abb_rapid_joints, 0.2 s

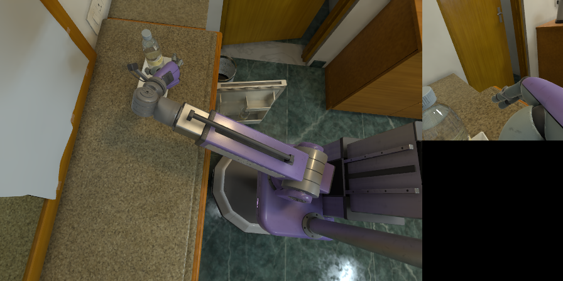R joints 15 102 58 120 92 -39, 560 -334 917, 44 -64 -63, -83 -56 1, 93, tips 15 -8 122, 24 101 120, 6 103 123, -8 32 78, -18 32 70. Torso joints 420. Camera 379 104 1613, -3 -25 -97, -99 -10 5
MoveAbsJ [14.9,102.0,57.8,120.3,91.8,-39.0], vmax, fine, tool0;
g_MoveTo 93.1;
Set_thumb [15.0,-7.9,121.8];
Set_index [23.8,101.4,119.9];
Set_middle [6.3,103.0,123.0];
Set_ring [-8.5,31.5,78.4];
Set_little [-18.2,32.2,70.1];
Set_torso [419.6];

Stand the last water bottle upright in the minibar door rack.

MoveAbsJ [15.0,101.6,60.2,120.6,90.6,-38.8], vmax, fine, tool0;
Set_thumb [15.1,-7.7,121.7];
Set_index [23.8,100.8,119.8];
Set_middle [6.2,102.9,122.9];
Set_ring [-8.4,31.4,78.1];
Set_little [-18.1,32.4,70.3];
